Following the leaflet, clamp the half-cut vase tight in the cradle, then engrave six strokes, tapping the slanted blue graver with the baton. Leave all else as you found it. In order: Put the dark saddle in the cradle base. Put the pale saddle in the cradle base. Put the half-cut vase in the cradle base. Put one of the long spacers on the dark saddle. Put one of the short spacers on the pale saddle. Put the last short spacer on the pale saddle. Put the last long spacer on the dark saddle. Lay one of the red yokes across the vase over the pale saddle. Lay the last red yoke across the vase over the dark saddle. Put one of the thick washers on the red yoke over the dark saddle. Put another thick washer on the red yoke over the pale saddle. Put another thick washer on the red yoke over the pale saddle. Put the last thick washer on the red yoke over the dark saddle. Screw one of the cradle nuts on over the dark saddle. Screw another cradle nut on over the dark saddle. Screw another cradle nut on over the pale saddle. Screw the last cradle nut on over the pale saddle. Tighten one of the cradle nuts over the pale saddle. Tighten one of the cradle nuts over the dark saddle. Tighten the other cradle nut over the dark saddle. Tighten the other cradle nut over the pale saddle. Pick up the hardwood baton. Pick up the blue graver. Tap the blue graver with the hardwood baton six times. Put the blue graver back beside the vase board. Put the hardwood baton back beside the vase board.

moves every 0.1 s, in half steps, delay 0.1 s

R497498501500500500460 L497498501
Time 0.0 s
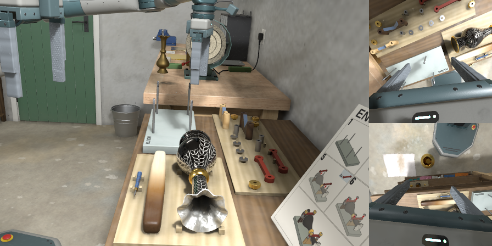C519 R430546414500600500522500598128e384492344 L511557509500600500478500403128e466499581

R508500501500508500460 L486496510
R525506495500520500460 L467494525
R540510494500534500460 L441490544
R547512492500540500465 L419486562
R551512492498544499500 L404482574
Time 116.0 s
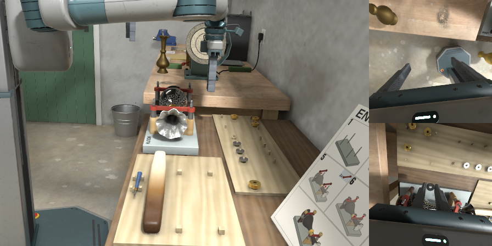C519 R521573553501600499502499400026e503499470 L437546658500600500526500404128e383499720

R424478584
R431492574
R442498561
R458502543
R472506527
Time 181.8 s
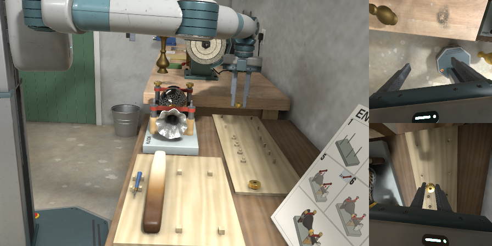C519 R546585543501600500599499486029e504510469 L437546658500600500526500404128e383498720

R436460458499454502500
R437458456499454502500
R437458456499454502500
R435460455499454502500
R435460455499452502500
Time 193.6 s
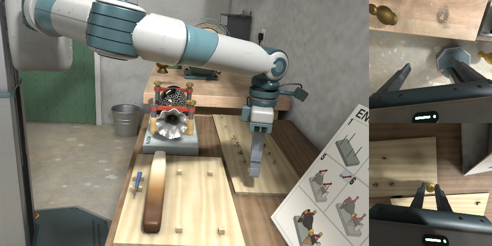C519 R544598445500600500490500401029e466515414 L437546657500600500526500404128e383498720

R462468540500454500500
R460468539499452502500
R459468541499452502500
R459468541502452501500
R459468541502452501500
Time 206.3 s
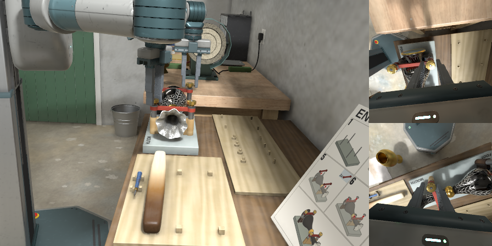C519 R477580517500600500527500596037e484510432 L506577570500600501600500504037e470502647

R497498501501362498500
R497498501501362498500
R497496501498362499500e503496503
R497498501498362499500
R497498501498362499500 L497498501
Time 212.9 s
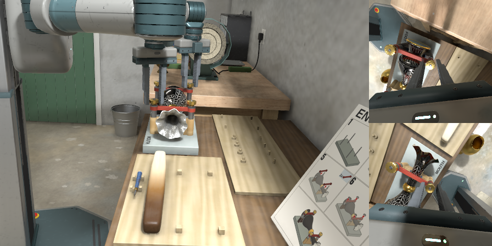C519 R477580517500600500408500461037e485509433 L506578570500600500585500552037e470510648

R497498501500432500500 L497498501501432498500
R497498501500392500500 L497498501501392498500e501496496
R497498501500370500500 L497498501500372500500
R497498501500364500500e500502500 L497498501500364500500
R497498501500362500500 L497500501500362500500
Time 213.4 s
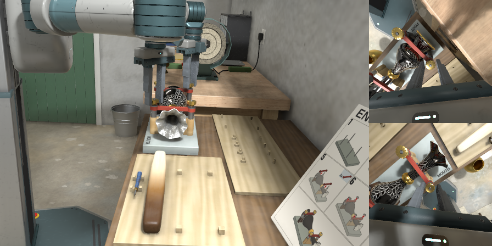C519 R477580517500600500457500410037e485510433 L506578570500600500530500596037e470510648

R497498501500362500500e501496504 L497498501501362498500
R497500501501362498500 L497498501501362498500e501498496
R497498501501362498500 L497498501501362498500
R497498501501362498500 L497498501500362500500e501496496
R497498501500362500500 L497498501500362500500
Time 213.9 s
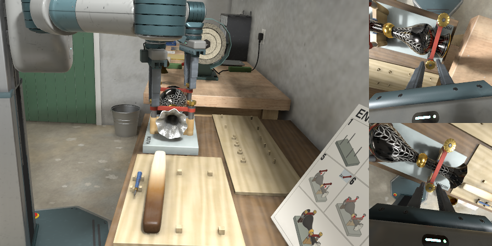C519 R477580517500600500556500417037e485509433 L506578570500600501433500574037e470509647

R497498501500362500500 L497498501500362500500
R497498501500362500500 L497498501500362500500e501496498
R497498501500362500500 L497498501501362498500
R497498501500362500500e500498500 L497498503501362498500
R497498501501362498500 L495498503501362498500e501496498
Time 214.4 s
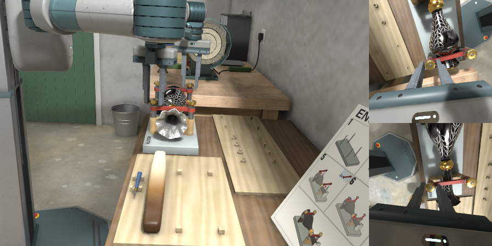C519 R477580517500600500600500495037e485510433 L506578570500600501400500491037e470508647

R497498501501362498500 L497498503498362499500
R497496503501362498500 L497496501498362499500e501490496
R495500503498362499500 L497500501500362500500
R497498501498360499500 L497498501500362500500
R497496501498360499500e501500503 L497496501500362500500e501492496
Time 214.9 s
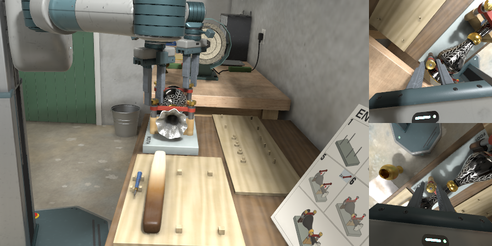C519 R477581517500600500556500583037e485510433 L506578570500600501457500410037e470507647

R497498501500362500500 L497498501500362500500
R497498501500362500500 L497498501501362498500
R497498501500362500500e500502500 L497498501501362498500
R497498501500362500500 L497498501499362497500
R497498501501362498500 L497498501498362499500
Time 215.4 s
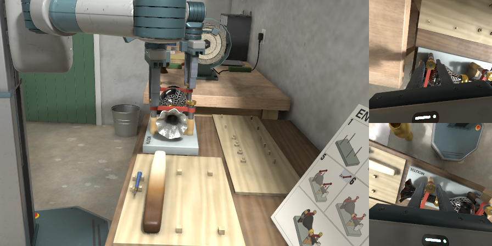C519 R477580517500600500457500590037e485510433 L506578570500600501555501417037e470505647

R497498501499362497500e501500504 L497500501498362499500e501496498
R497498501499362497500 L497498501500362500500
R497498501498386499500 L497496501500386500500
R497498501500430500500 L497496501500430500500
hold
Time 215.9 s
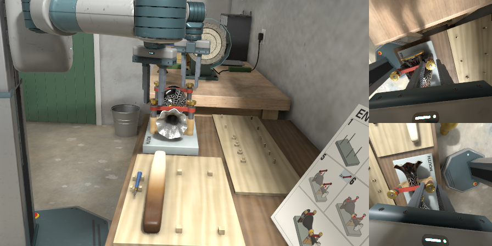C519 R477581517500600500401500512037e485510433 L506578570500600500600500501037e470503647

hold
R497498501500500500463 L497498501501500498463
hold
L497498501
hold
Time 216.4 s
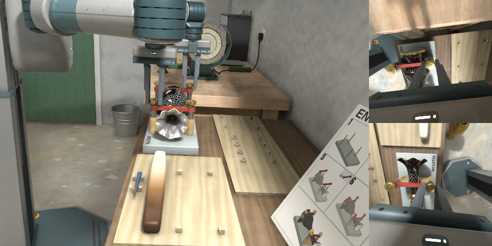C519 R477581517500600500400500509029e485510433 L506578570500600501600500504029e470503647

R496498501500524500500 L497498501498524499500
R496498501500568500500e501494504 L497498501500568500500e501504498
R497498501500608500500 L497498501500608500500
R497498501500630500500 L497498501500630500500
R497498501500636500500e502502501 L497498501500636500500e499508502
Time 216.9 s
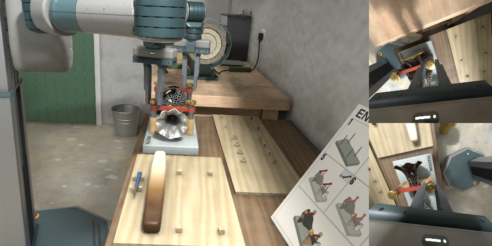C519 R477581517500600500418500558029e485510433 L506578570500600500589500454029e470504647

R497498501500638500500 L497498501500638500500
R497498501500638500500e501498503 L497498501500638500500
R498498499500638500500 L497498501499638502500
R498498499500638500500 L497498501499638502500
R498498499500640500500e499496497 L495498503500638500500
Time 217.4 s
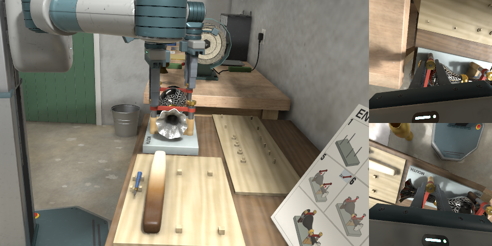C519 R477581517500600500507500600029e485510433 L506578570500600500506500400029e470506647

R498498499500640500500 L497498503500638500500e500506500
R498498499500640500500 L497498503500638500500
R498498499500638500500 L497498503502638501500
R499498497500638500500 L497498503502638501500
R497498497500638500500e497502497 L497498503500638500500e500502500
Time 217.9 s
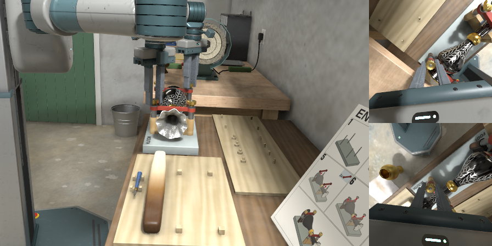C519 R477581517500600500584500554029e485510433 L506578570500600500424500435029e470508647

R497498497500638500500 L497498503500638500500
R497498497500638500500 L497498503500638500500
R497498497498638499500e501496498 L497498503500638500500
R497498497497640501500 L497498503500638500500
R494498498497640501500 L499498504500638500500
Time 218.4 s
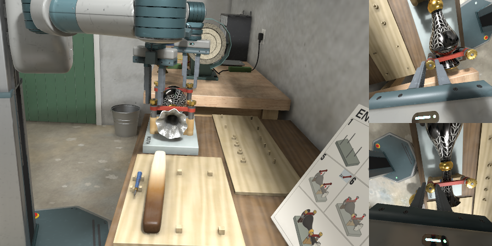C519 R477581517500600501584500446029e485509433 L506578570500600500409500542029e470509648

R494498498499638502500 L499498504500638500500e500502500
R494498498499638502500 L499498504500638500500
R494498498499638502500e499498497 L499498504500638500500
R494498498499638502500 L499498504501638498500
R494498498499638502500 L499498504501638498500
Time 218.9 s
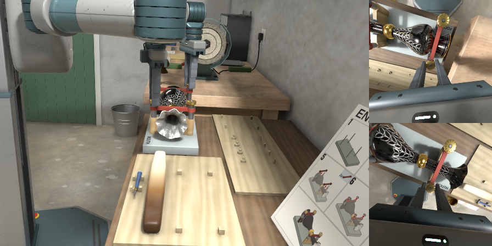C519 R477581517500600500507500400029e485510433 L506578570500600500479500598029e470510648

R494498500500638500500e501500503 L499498502500638500500e500500500
R494498500500638500500 L499498502500638500500
R494498500500638500500 L499498502500638500500
R494498500499614502500e500498500 L499498502500614500500
R496498501499570502500 L497498501500570500500
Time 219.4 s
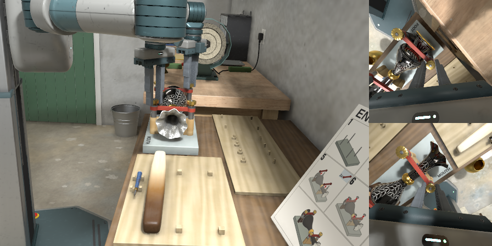C519 R477581517501600500418501442029e485510433 L506578570500600500573500569029e470510648

hold
hold
R496498501500502500500
hold
hold
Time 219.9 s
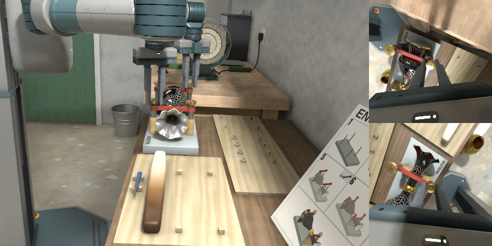C519 R477581517500600500408500461029e485509433 L506578570500600500585500552029e470511648

R496498501500500500510 L497498501500500500510
R496498501500500500508 L497498501500500500508
hold
hold
R499498502500492500500 L497498501500492500500
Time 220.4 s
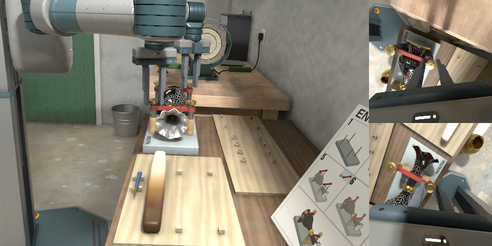C519 R477581517500600500408500461037e485509433 L506578570500600501585500552037e470511647

R497498501500454500500 L497498501500454500500e501498498
R497498501500410500500 L497498501501410498500
R497498501500378500500 L497498501501378498500
R497498501500366500500 L497498501499366497500e500496500
R497498501500362500500 L497498501498364499500
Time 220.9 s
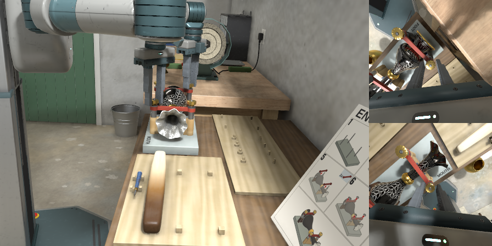C519 R477581517500600500457500410037e485510433 L506578570500600500529500596037e470510647

R497498501500362500500e500500500 L499498502500362500500
R497498501500362500500 L497498501500362500500
R497498501501362498500 L497498501501362498500
R497498501501362498500e501500498 L497498501501362498500e498498499
R497498501501362498500 L497498501500362500500
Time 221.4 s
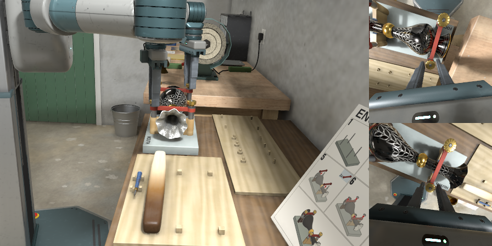C519 R477581517500600500547500412037e485510433 L506578570500600500441500581037e470509648

R497496501500362500500 L497498501500362500500
R497498501500362500500e501498503 L497498501500362500500e498496499
R497498501500362500500 L497498501500362500500
R497498501500362500500 L497498501500362500500
R496498501500362500500e502500501 L496498501500362500500e498494499
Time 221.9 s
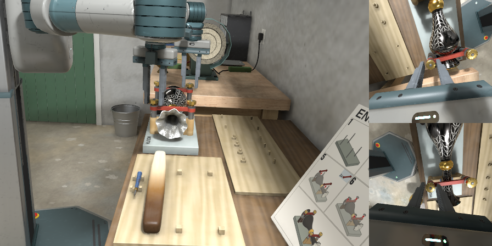C519 R477581517500600500600500505037e485510433 L506578570500600500402500480037e470508648

R497498501500362500500 L497498501501362498500
R497498501501362498500 L497498501501362498500
R497498501501362498500e499500502 L497498501500362500500
R497498501500362500500 L497498501500362500500
R497498501498360499500 L497498501500362500500e501496496
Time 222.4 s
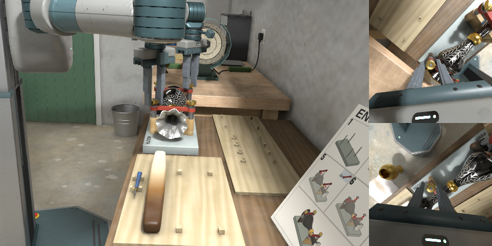C519 R477581517500600500556500583037e485510433 L506578570500600500457500410037e470507647

R497498501498360499500 L497498501500362500500
R497498501500362500500e502502501 L497498501501362498500e497492501
R497498501500362500500 L497498501501362498500
R497498501500362500500e500500500 L497498501501362498500
R497498501501362498500 L497498501498362499500
